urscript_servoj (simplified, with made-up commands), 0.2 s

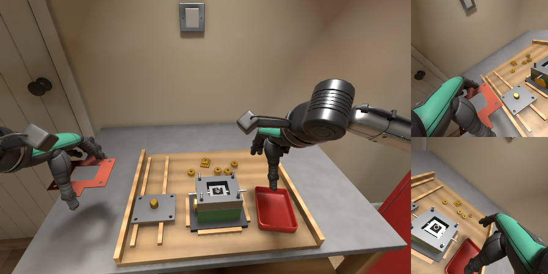R joints 81 62 -66 127 56 -84 61, 481 -175 167, 0 0 -100, 100 1 0, 96, tips 15 -10 124, 24 104 125, 6 104 125, -10 40 66, -21 39 59. L joints 59 78 -45 133 64 -62 52, 466 201 178, 9 -20 -98, -99 12 -11, 96, tips 16 16 121, 21 -101 126, 5 -115 123, -12 -113 119, -28 -100 105. Torso joints 235. Base. Camera 152 -8 483, 82 -8 -57, -9 -100 1
right: servoj([1.4050, 1.0790, -1.1498, 2.2181, 0.9848, -1.4635, 1.0691])
right: rq_move(0)
right: set_thumb([0.015, -0.010, 0.124])
right: set_index([0.024, 0.104, 0.125])
right: set_middle([0.006, 0.104, 0.125])
right: set_ring([-0.010, 0.040, 0.066])
right: set_little([-0.021, 0.039, 0.059])
left: servoj([1.0329, 1.3672, -0.7914, 2.3223, 1.1181, -1.0889, 0.9151])
left: rq_move(0)
left: set_thumb([0.016, 0.016, 0.121])
left: set_index([0.021, -0.101, 0.126])
left: set_middle([0.005, -0.115, 0.123])
left: set_ring([-0.012, -0.113, 0.119])
left: set_little([-0.028, -0.100, 0.105])
set_torso([0.235])
set_base([0.000, 0.000, 0.0000])

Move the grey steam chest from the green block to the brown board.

right: servoj([1.4114, 0.9094, -1.1825, 2.1970, 0.9116, -1.5543, 1.1707])
right: set_little([-0.021, 0.040, 0.060])
left: servoj([1.0324, 1.3683, -0.7915, 2.3221, 1.1188, -1.0874, 0.9147])
left: rq_move(6)
left: set_thumb([0.011, 0.007, 0.123])
left: set_index([0.021, -0.096, 0.127])
left: set_middle([0.006, -0.103, 0.126])
left: set_ring([-0.012, -0.105, 0.121])
set_base([0.000, 0.000, -0.0001])
